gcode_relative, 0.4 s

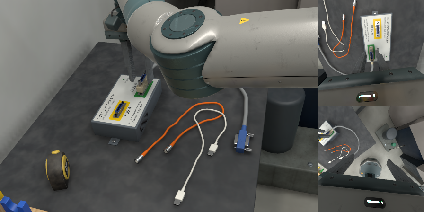R 672 88 388, 0 0 -100, 0 -100 0, 128. L 730 465 97, 0 -1 -100, 66 75 -1, 36. Camera 47 727 622, 69 -31 -65, -47 -88 -8

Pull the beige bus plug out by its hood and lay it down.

T2 G91 G1 X2.6 Y-2.2 Z-17.8 A0.2 B-0.2 C-1.6 S28.8
